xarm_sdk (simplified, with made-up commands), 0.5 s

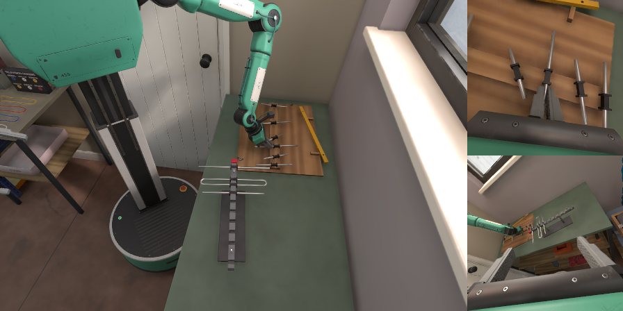R 363 -234 471, 33 82 -47, 74 -53 -41, 110. L 297 555 38, 28 51 -82, 88 -47 1, 6. Base. Camera 911 -9 908, -56 34 -76, 51 86 1
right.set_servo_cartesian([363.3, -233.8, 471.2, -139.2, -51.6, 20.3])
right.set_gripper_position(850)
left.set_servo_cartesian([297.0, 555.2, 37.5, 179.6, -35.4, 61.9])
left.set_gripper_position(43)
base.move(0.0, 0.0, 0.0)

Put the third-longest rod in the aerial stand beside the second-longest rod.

right.set_servo_cartesian([363.2, -233.7, 471.3, -139.2, -51.7, 20.3])
left.set_servo_cartesian([298.5, 552.6, 64.0, 179.5, -35.4, 61.9])
left.set_gripper_position(4)
